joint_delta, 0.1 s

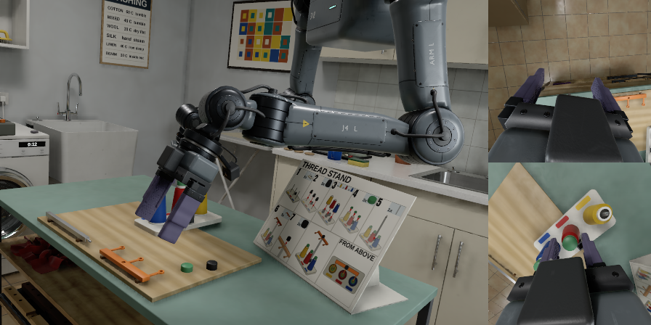R joints -10 20 -11 99 -11 -87 108, 367 -336 960, 3 -29 -96, -99 -12 0, 46. L joints -17 10 -1 114 11 -71 18, 427 333 1050, 44 18 -88, 39 -92 0, 94. Torso joints 705. Base. Camera 419 979 1280, -18 -97 -19, -98 16 10

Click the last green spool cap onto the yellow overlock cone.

R497496495532501472497500 L500500500500500500500500
